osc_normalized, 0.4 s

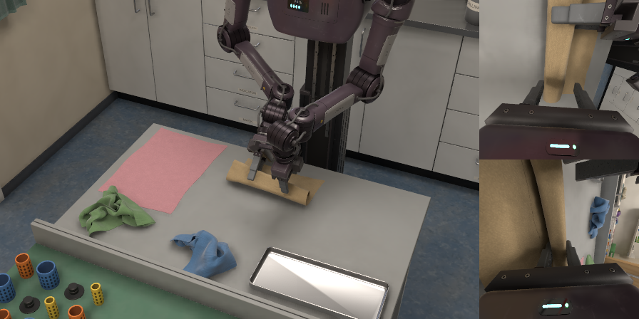R 390 -64 872, 80 -1 -60, 60 -1 80, 24. L 399 53 910, -30 1 -95, -95 1 30, 60. Base. Camera 1699 501 2069, -71 -33 -62, -41 91 -1

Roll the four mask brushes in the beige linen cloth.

[-0.017, 0.000, 0.005, -0.006, -0.220, 0.000, 0.63, 0.008, -0.009, -0.017, -0.005, 0.065, -0.002, -0.09, 0.000, 0.000, 0.000]
